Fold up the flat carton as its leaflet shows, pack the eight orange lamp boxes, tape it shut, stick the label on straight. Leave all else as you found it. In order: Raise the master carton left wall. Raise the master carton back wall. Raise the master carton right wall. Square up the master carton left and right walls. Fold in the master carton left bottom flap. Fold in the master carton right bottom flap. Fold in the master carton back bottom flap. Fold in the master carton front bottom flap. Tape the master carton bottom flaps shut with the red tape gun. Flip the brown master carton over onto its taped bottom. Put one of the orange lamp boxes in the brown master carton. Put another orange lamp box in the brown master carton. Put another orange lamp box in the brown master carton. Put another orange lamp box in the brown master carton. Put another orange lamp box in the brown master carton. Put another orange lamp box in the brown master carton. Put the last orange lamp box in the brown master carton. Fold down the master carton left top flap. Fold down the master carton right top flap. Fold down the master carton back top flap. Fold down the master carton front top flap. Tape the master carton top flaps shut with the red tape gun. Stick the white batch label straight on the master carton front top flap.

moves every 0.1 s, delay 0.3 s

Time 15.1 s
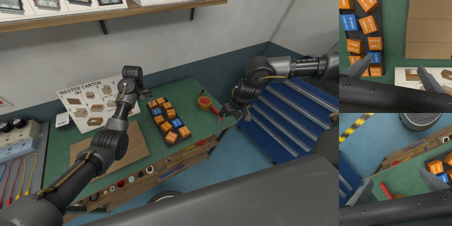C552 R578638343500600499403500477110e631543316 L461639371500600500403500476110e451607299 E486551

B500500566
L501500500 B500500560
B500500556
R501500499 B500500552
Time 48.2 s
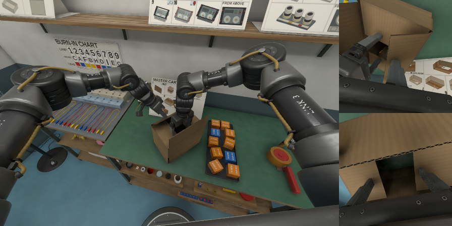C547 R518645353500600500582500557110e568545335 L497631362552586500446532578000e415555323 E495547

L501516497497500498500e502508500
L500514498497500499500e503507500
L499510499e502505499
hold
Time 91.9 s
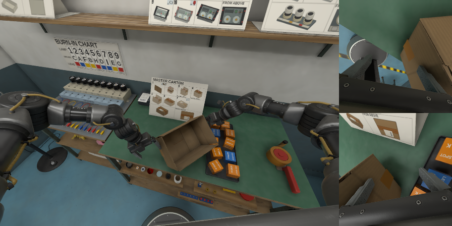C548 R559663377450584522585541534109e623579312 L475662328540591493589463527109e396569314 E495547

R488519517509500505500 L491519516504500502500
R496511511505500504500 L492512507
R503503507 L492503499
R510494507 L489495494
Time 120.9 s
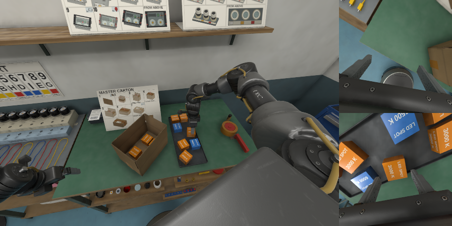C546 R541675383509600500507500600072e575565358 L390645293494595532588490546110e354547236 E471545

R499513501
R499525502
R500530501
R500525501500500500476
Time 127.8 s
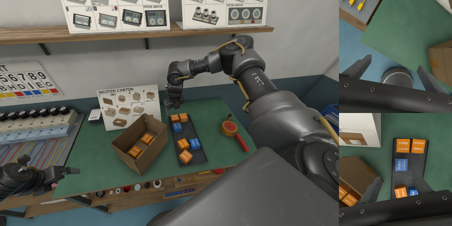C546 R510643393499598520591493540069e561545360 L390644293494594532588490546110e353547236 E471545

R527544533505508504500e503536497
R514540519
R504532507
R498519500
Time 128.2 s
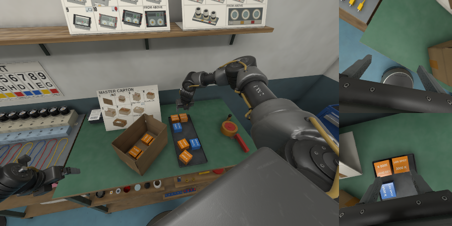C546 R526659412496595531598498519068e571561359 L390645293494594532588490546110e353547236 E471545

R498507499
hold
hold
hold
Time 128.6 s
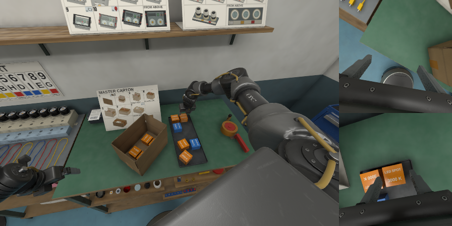C546 R531674418495594534599500515066e568571358 L390645293494595532588490546110e354547236 E471545

R498500500499483498500
R497500499498465496503e505497499
R498499500499456495500
R498499500500456496500
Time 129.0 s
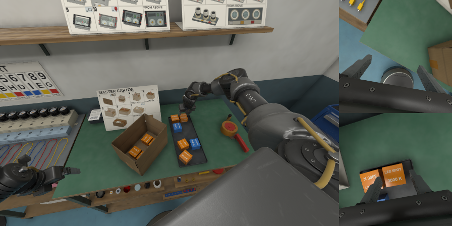C546 R531675418495594534599500515066e568571358 L389645293494594532588490546110e353547236 E471545

R497499500502455497500e505503499
R497499500503455498503
R499499500504455499500e504507498
R497498501506455500500
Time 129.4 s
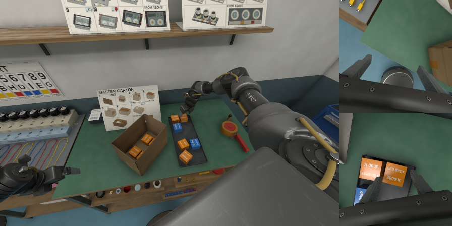C546 R530675418484595527577495564069e569570358 L390645293494594532588490546110e353547236 E471545

R498500499507456502500
R497499499508458502500
R499499499505473502500
R499499500502489501500
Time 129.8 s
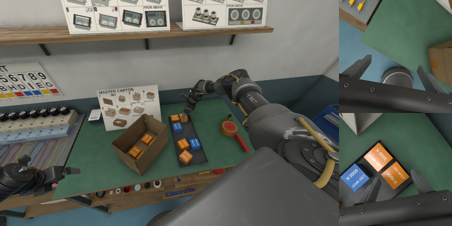C546 R529674418473594519532491594072e570572358 L390645293494594532588490546110e353547236 E471545

hold
hold
hold
R501513500
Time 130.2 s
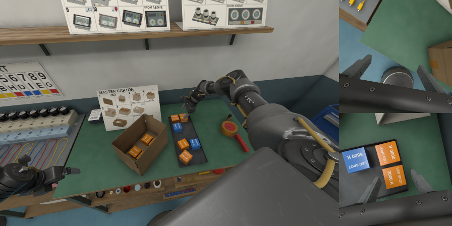C546 R528674418464592511486483598072e569573358 L390645293494594532588490546110e353547236 E471545

R501526500
R500531500500500499500
R500526501500500499476
R500515500
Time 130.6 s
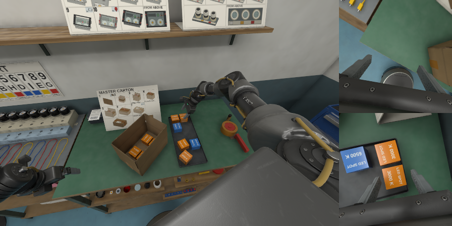C546 R529677418463592511486483597072e568574358 L390645293494594532588490546110e353547236 E471545

hold
R500499500
R500498500
R500486500
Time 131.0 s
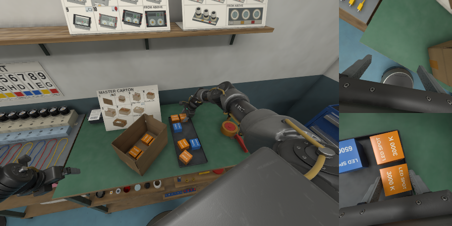C546 R528686418464593511485483597061e562584355 L390645293494595532588490546110e354547236 E471545

R499471499500501500500
R494456495500503501500e528462507
R486449487498506501500e529462504
R473448478496511500500
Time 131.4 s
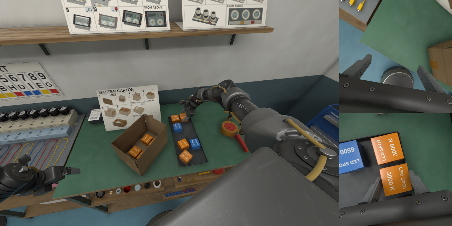C546 R528683418464593511486483597060e563583356 L390645293494595532588490546110e354547236 E471545

R461451470495515500500
R454454465495517500500
R453454464495518501500
R453456463495518501500
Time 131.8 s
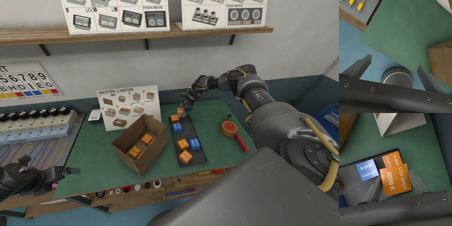C546 R520663412465593513497485599060e574567358 L389645293494594532588490546110e353547236 E471545

R454458463495518501500
R451464461495518501500
R448473459496518501500e465484504
R444484456496518501500
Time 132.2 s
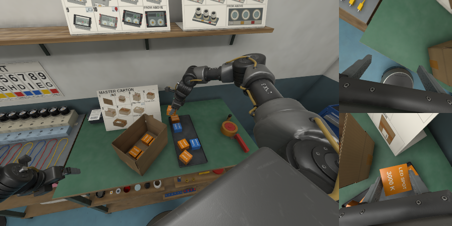C546 R502645398468593515522492597060e575557358 L390645293494595532588490546110e354547236 E471545

R444492457496517501500
R449496461497513501500
R457499465498509501500
R468500473
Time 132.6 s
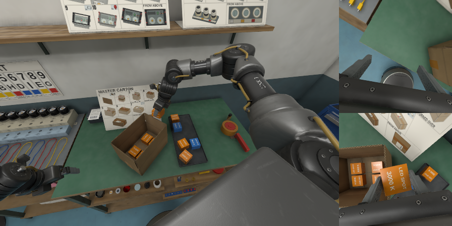C546 R481634381471594518546497589060e562549360 L390643293494594532588490546110e353546236 E471545

R477500481
R487500490
hold
hold
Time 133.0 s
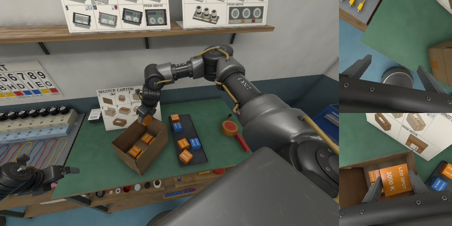C546 R465634369472594519555500583060e544550360 L390643293494594532588490546110e354546236 E471545

R501499500
hold
R501506499503500498500
R502518499508500495500
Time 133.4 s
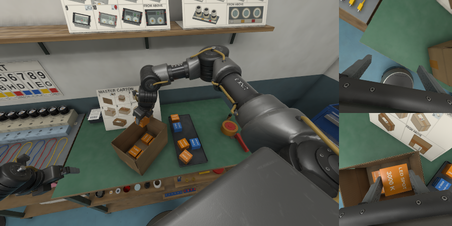C546 R463634367472594519555500583060e540550359 L390643293494594532588490546110e354546236 E471545

R501532498510500493500
R501543499509500494500
R501550500506500496500
R501552501503500498500
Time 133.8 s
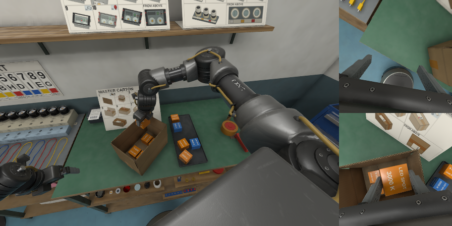C546 R463638367476594525555492583060e538551359 L389643293494594532588490546110e353546236 E471545

R501550501
R501545499
R501537499
R500527499
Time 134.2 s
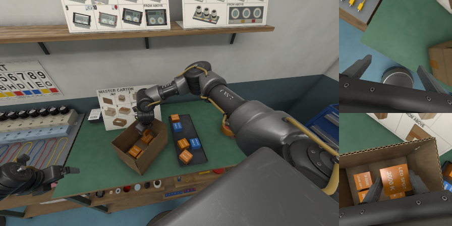C546 R463658367481593532555483582060e530563357 L390643293494594532588490546110e354546236 E471545

R500517500500500501512e497510497
hold
R500501500
hold
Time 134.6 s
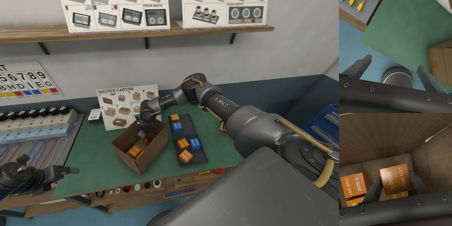C546 R463673367481593532555483582060e529574355 L390643293494594532588490546110e354546236 E471545

hold
hold
R500482500
R500462500
R499441500
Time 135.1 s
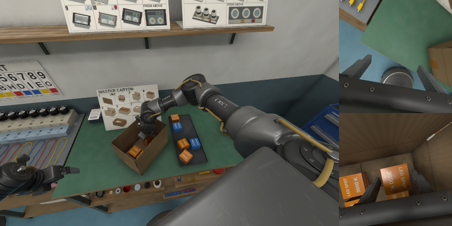C546 R463674367480593532555483582072e529575354 L390643293494594532588490546110e353546236 E471545

R501431500
R504424504
R512428511500501499500e517449504
R529451529498509501500e530463505
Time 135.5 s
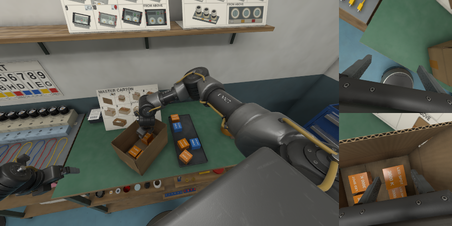C546 R463661366480593532555483582072e530567356 L390643293494595532588490546110e354546236 E471545

R545478546497518502500e543484506
R556505556496524504500e548507507
R556520557496525504500e542516505
R553533553496525504500
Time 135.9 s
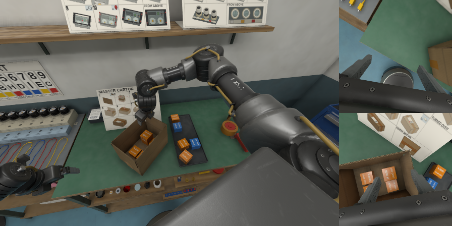C546 R468634372481593533558484580072e538548359 L390643293494594532588490546110e354546236 E471545

R549542549497525504500
R546547545498525504500
R544548544499524504500
R539549538499520504500
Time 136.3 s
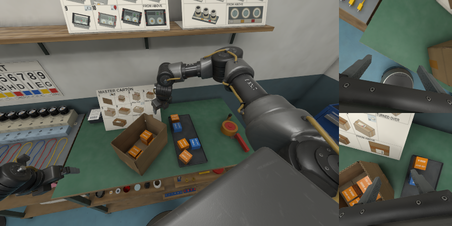C546 R490640394487594532582492556072e555553360 L389643293494595532588490546110e353546236 E471545

R529547529500515503500
R517541516
R505532506501503500500
R499518500
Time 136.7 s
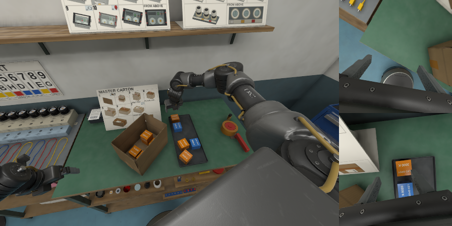C546 R508659411492594533596498527072e560567360 L390644293494594532588490546110e354546236 E471545

R498507499
hold
hold
R500514499500500501500
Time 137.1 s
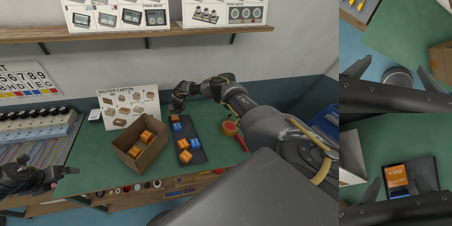C546 R513672415494594533598499520072e557576358 L390644293494594532588490546110e353546236 E471545

R499527499
R500532499500500501500
R500525501500500501476
R500516500
